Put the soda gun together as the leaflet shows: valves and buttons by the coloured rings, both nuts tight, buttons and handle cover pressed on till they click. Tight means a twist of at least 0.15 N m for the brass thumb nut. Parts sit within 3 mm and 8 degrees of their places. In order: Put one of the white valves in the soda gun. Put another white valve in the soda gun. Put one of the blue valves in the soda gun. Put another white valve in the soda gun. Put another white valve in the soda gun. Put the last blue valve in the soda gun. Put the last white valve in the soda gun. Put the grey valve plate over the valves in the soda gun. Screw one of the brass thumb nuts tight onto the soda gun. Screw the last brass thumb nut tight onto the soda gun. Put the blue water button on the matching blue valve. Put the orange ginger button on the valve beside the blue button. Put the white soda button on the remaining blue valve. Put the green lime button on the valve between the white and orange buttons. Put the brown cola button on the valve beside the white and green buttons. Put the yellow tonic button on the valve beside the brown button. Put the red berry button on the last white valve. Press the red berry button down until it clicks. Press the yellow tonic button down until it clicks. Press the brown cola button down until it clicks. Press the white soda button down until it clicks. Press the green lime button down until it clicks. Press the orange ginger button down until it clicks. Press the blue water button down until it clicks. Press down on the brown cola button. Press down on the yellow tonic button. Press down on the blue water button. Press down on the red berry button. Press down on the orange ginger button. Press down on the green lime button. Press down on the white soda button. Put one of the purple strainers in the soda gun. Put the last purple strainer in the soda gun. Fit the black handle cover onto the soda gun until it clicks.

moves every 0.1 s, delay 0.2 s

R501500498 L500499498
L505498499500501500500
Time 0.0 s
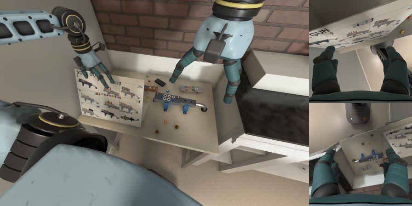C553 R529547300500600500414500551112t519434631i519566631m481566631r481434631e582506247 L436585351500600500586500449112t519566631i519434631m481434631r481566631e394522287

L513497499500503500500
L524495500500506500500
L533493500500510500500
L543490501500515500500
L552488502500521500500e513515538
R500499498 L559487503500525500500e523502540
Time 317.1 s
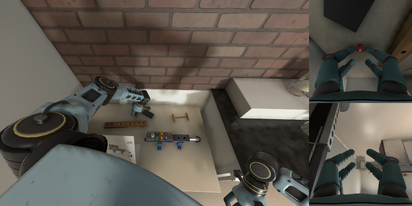C553 R575639227486576437597500478026t518479631i519521631m481520631r481479631e618571200 L460687367458591502496500400023t519519631i519480631m481481631r481519631e447582327

Lt500495500i500504500m500505500r500495500
Lt500495500i500504500m500505500r500495500
Lt500497500i500502500m500505500r500495500
Lt501500500i500499500m500505500r500495500
Lt500501500m500505500r500495500
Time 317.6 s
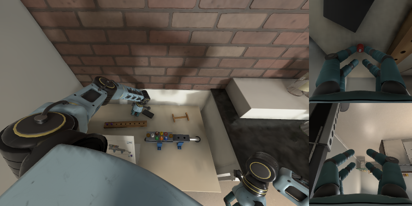C553 R575639227486576437597500478026t518479631i519521631m481520631r481479631e618571200 L460687367458591502496500400014t518514631i519484631m481488631r481512631e446582328

Lm500505500r500495500
Lt500496499i500504499m500503498r500497498
Lt500493498i500509497m500507496r500493496
Lt500492497i500511496m500508495r500492495
Lm500508496
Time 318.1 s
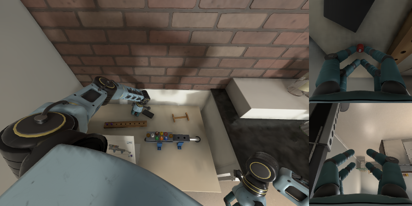C553 R575639227486576437597500478026t518479631i519521631m481520631r481479631e618571200 L460687367458591502496500400015t518514631i519484631m481493631r481507631e446582327

Li500510497
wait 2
L499494499
L500486498
L504475495500503500500t500496498i500509497m500506497r500494497
L510467490500505500500t500498500i500506498m500503499r500497499
L519461481500508500500
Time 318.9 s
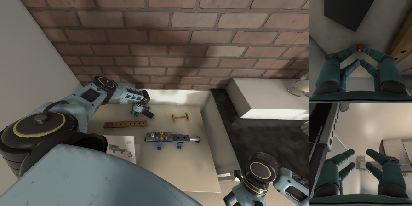C553 R575639227486576437597500478026t518479631i519521631m481520631r481479631e618570199 L460686367458591502496500400012t518512630i519484631m481494630r481506630e446581328

L528459473500511500500t500497499e490472508
L537458465499515500500t500495498i500507498m500505498r500495498
L544459460499518501500i500508497m500506497r500494497
L547460457499520501500t500494498i500509497m500507497r500493497
L548461456500521501500i500511497m500508497r500492497
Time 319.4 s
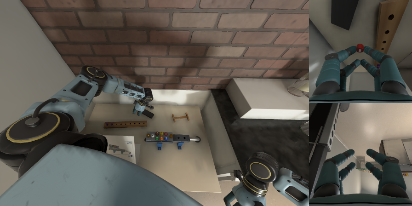C553 R575639227486576437597500478026t518479631i519521631m481520631r481479631e619571200 L468672360459591507484501401012t518513631i519484631m481494630r481506630e440571331

L548462455500522500500
L549464455500522500500
L551469453499522500500i500510496
L552476452499522501500
L552486452499520501500
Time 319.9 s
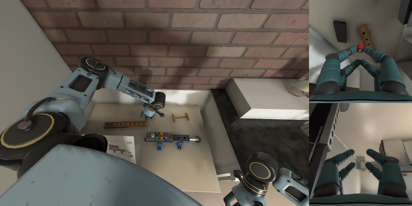C553 R575640227486576437597500478026t518479631i519521631m481520631r481479631e618571200 L487657344462591519457501410012t518513631i519485631m481494630r481506630e444565333

L550495453500518500500
L545504457500514500500i500508497m500506497r500494497
L539509463500511499500t501497499i500505498m500503498r500497498
L530510471499508500500
L522509478499505499500m500503499r500497499
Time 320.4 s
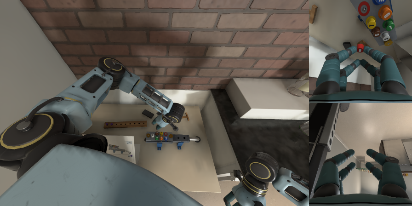C553 R575640227486576437597500478026t518479631i519521631m481520631r481479631e618571200 L506652326467590528435500424012t518513631i519485631m481494630r481506630e460566332

L513505486500503499500t500497499
hold
hold
hold
hold
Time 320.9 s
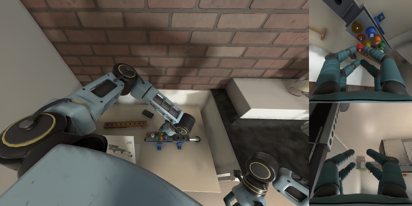C553 R575640227486576437597500478026t518479631i519521631m481520631r481479631e618571200 L515655318470590530430500429012t519513631i519484631m481493631r481507631e470569329

hold
hold
L498500500
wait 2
L497504498502500499500
L497508497504500499500
L497512497
L498514498503500499500
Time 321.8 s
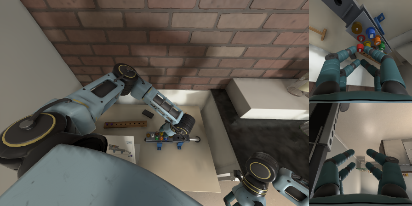C553 R575640227486576437597500478026t518479631i519521631m481520631r481479631e618571200 L515655318470591530430501429012t519513631i519484631m481493631r481507631e470569329

L498513499
L498511499
L498507499
hold
hold
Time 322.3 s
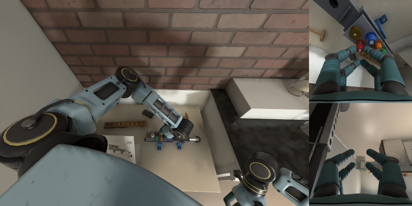C553 R575640227486576437597500478026t518479631i519521631m481520631r481479631e618571200 L515660317471590534430504429012t519513631i519485631m481493631r481507631e472572328

L498501500
Lt500496499i501508498m500505498r500495498
Li501509497m500506497r500494497
Lt500497499i501507498m500504498r500495498
Lt500499499i500502499m500501499r500499499
Lt500501500i500499500m500499500r500502500
Lt500503500i500497500m500497500r500504500
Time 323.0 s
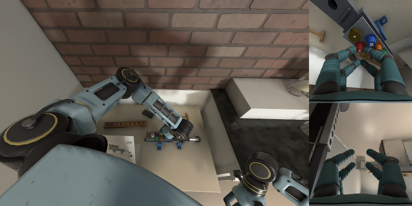C553 R575640227486576437597500478026t518479631i519521631m481520631r481479631e618571200 L515661317471590533430504429012t519513631i519484631m481493630r481506630e472572328

Lt500505500i500495500m500495500r500505500
Lt500509500i500491500m500487500r500512500
L499499500t500505500i500495500
Li500499500
Li500503500
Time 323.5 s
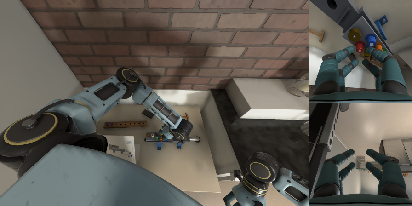C553 R575640227486576437597500478026t518479631i519521631m481520631r481479631e618571200 L515661317471590533430504429023t519518631i519479631m481488631r481512630e472573328

Lt500502501r500502501
hold
hold
L498497499
L498489499499500501500
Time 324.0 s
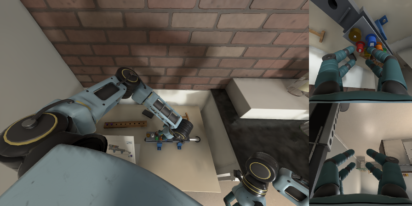C553 R575640227486576437597500478026t518479631i519521631m481520631r481479631e618571200 L515661317471590534430504429025t519520631i519479631m481479631r481521631e472572328

L499479500498500502500
L499472500
L499471500498500502500t500499500
L499478500498500502500
hold
